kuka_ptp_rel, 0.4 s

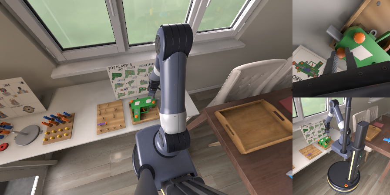R joints 3 43 107 0 30 120, 432 -17 823, 1 0 -100, -84 55 -1, 21. Torso joints 507. Base. Head -13 58. Camera 8 138 1519, 52 -12 -85, -23 -97 0

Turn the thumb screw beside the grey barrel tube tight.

PTP_REL {A1 -0.23, A2 0.03, A3 -0.12, A4 -0.47, A5 0.35, A6 0.96}
GRIP(30.7)
